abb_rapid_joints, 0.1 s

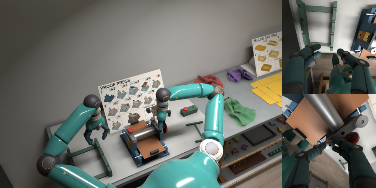R joints 130 78 -68 124 -61 98 -58, 382 -171 162, 1 0 -100, 73 -69 1, 14, tips 0 -15 144, 12 16 146, -12 15 146. L joints 133 70 -67 102 -62 108 -28, 448 167 221, -1 1 -100, -12 -99 -1, 42, tips 0 30 145, 12 -29 147, -12 -29 147. Torso joints 376. Base. Camera -372 443 1177, 65 -42 -63, -54 -84 0
T_ROB_R: MoveAbsJ [130.1,77.8,-68.3,123.8,-61.1,98.3,-58.2], vmax, fine, tool0;
T_ROB_R: g_MoveTo 13.8;
T_ROB_R: Set_thumb [0.0,-15.4,144.4];
T_ROB_R: Set_index [11.5,15.7,146.1];
T_ROB_R: Set_middle [-11.5,15.3,145.8];
T_ROB_L: MoveAbsJ [133.1,69.9,-67.3,102.4,-62.5,108.4,-28.2], vmax, fine, tool0;
T_ROB_L: g_MoveTo 42.0;
T_ROB_L: Set_thumb [0.0,30.1,145.4];
T_ROB_L: Set_index [11.5,-29.2,147.0];
T_ROB_L: Set_middle [-11.5,-28.8,146.8];
Set_torso [375.9];
Set_base [0.0,0.0,0.0];

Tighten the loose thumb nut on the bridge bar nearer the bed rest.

T_ROB_R: MoveAbsJ [132.8,78.1,-71.8,123.4,-60.7,97.0,-29.6], vmax, fine, tool0;
T_ROB_R: g_MoveTo 0.0;
T_ROB_R: Set_thumb [0.0,5.0,134.5];
T_ROB_R: Set_index [11.5,-1.4,139.1];
T_ROB_R: Set_middle [-11.5,-0.2,139.7];
T_ROB_L: MoveAbsJ [133.1,69.9,-67.3,102.4,-62.4,108.5,-28.2], vmax, fine, tool0;
T_ROB_L: Set_index [11.5,-29.1,147.0];
Set_base [0.1,0.0,0.0];
